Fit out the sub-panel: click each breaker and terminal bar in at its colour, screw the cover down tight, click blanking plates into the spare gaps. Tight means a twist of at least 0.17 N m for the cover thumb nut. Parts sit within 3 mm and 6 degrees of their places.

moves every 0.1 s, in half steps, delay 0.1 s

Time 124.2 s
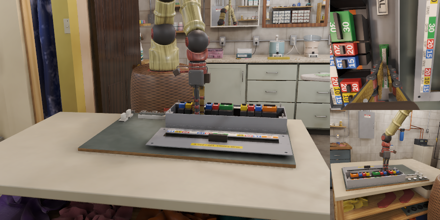C515 R526589568500600502473502404010e511443636

R497514503
R497502503
R497494503
R497490503
hold
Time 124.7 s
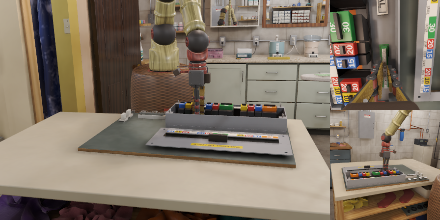C515 R526589568500600502473502404010e511442637

hold
hold
R498494504
hold
hold
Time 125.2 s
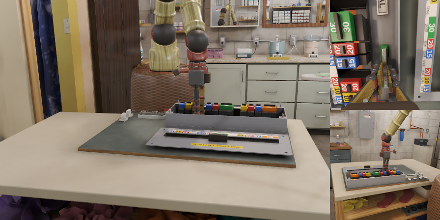C515 R526589568500600502473502404010e511442637

hold
R498496504500500500510
R498496504500500500508
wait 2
R497496503
hold
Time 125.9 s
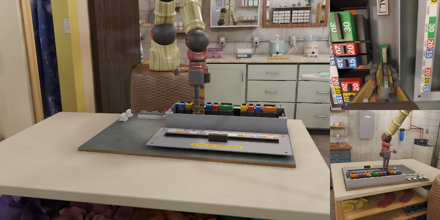C515 R526589568500600502473502404018e511442638

R496490501
R496474501
R488452507500500500504
R470434523
R444430542
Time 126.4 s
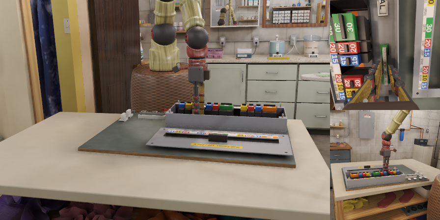C515 R525583569500600502473502404018e509437642

R415442563
R395464577
R387482583
R387494583
R390502581500500503500
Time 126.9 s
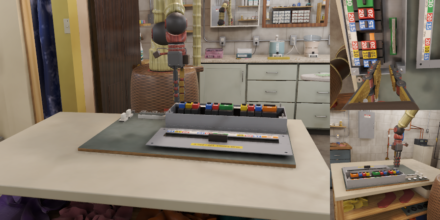C515 R503573586501600501473501404022e497426658

R399508576
R417518563
R439528546
R464532525
R485526513
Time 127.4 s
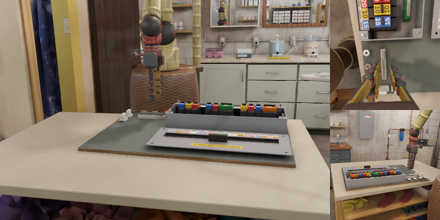C515 R482577601501600501473501404022e490425663

R495512504
hold
hold
hold
R500498503
